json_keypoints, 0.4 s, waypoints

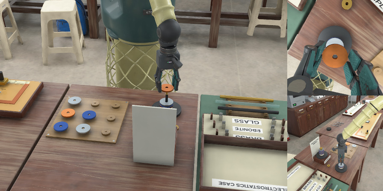R 755 -42 128, 0 0 -100, 0 -100 0, 53. Base. Camera 1991 -373 935, -82 16 -56, 19 98 0
{"arm": {"points": [755.2, -41.5, 247.8, 755.3, -5.3, 127.7, 755.3, -78.4, 127.9]}, "base": [0.0, 0.0, 0.000]}

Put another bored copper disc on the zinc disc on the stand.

{"arm": {"points": [754.5, -40.6, 241.8, 755.1, -8.2, 121.7, 755.1, -73.5, 121.8]}}
